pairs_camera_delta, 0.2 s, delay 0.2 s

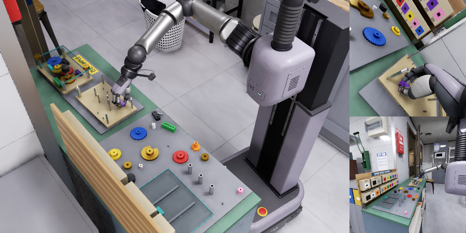R -204 -54 1437, -2 67 74, -70 52 -49, 10, tips 12 29 105, 20 52 105, 5 51 105, -9 36 47. Base. Camera 1054, 0 -68 -74

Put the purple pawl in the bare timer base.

position x=-1 y=-4 z=-3 grip=+10 thumb thumb_x=+0 thumb_y=-5 thumb_z=+0 index index_x=+0 index_y=+6 index_z=+0 middle middle_x=+0 middle_y=+5 middle_z=+0 ring ring_x=+0 ring_y=+0 ring_z=+0 | base forward=+0 left=+0 turn_left=+0.0
